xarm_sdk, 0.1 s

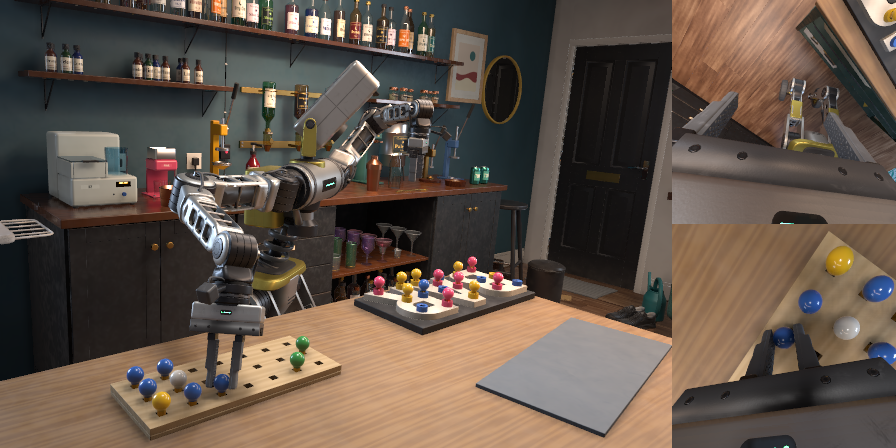R 213 -784 43, 10 -36 -93, -96 -28 0, 25. L 314 254 284, 0 0 -100, 0 -100 0, 110. Base. Camera 619 -1512 473, -30 93 -20, 95 31 6
right.set_servo_cartesian([212.6, -783.9, 42.7, 179.8, -22.1, -73.6])
right.set_gripper_position(192)
left.set_servo_cartesian([314.1, 253.9, 283.6, 180.0, 0.0, 0.0])
left.set_gripper_position(850)
base.move(0.0, 0.0, 0.0)

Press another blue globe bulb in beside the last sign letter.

right.set_servo_cartesian([212.6, -783.9, 49.7, 179.8, -22.1, -73.7])
right.set_gripper_position(123)
